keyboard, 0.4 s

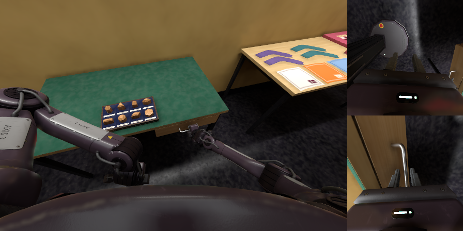R 121 798 435, -18 74 65, 20 67 -71, 28. L -139 615 73, 0 100 0, 1 0 100, 40. Base. Head 0 54. Camera 1509, 0 82 58, 100 0 0

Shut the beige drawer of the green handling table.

R> d9 r37 s30 z6
